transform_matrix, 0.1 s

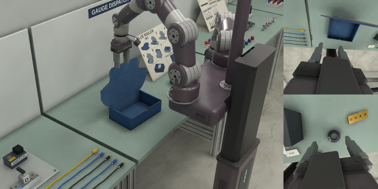R 367 -630 73, 19 1 -98, 5 -100 0, 93. L 456 111 367, 3 -4 -100, -7 -100 4, 52. Base. Camera -586 1309 1174, 52 -67 -53, -79 -62 2
right matrix: 0.981 0.046 0.189 0.367 0.045 -0.999 0.012 -0.630 0.190 -0.003 -0.982 0.073; gripper: 0.093
left matrix: 0.997 -0.069 0.031 0.456 -0.068 -0.997 -0.040 0.111 0.033 0.037 -0.999 0.367; gripper: 0.052
base: 0.000 0.000 0.000

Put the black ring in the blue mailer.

right matrix: 0.981 0.046 0.189 0.366 0.044 -0.999 0.012 -0.629 0.190 -0.003 -0.982 0.074
